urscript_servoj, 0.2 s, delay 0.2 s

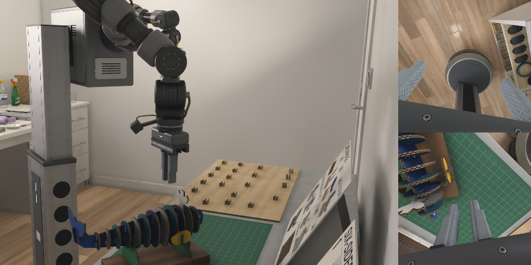R joints 69 134 -114 105 -49 4 62, -35 -682 183, 0 0 -100, 4 100 0, 17. L joints 106 24 -99 107 -84 13 172, 500 169 333, 0 0 -100, 0 -100 0, 110. Torso joints 860. Base. Camera -604 -1583 515, 58 79 -20, 81 -59 3
servoj([1.2054, 2.3396, -1.9826, 1.8411, -0.8576, 0.0730, 1.0905]) # right
rq_move(214) # right
servoj([1.8436, 0.4274, -1.7263, 1.8636, -1.4602, 0.2255, 3.0003]) # left
rq_move(0) # left
set_torso([0.860])
set_base([0.000, 0.000, 0.0000])

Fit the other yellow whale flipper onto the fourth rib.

servoj([1.1805, 2.2338, -1.8246, 2.0670, -0.9632, -0.0450, 1.4034]) # right
rq_move(116) # right
servoj([1.8434, 0.4282, -1.7263, 1.8634, -1.4599, 0.2257, 2.9994]) # left
set_base([0.000, 0.000, -0.0003])
